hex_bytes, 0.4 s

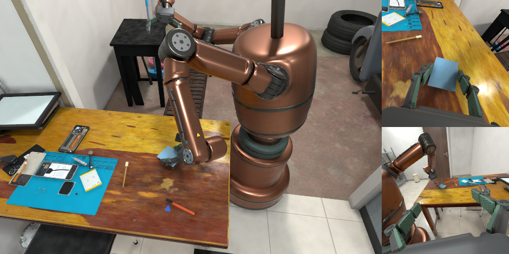R -139 550 1176, -1 27 -96, -99 -13 -3, 138. L -81 799 603, -57 70 43, 60 0 80, 73. Camera 842, 0 72 69, 100 0 0

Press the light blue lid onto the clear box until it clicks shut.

8008008008008008000008137FD7F38008008002D2
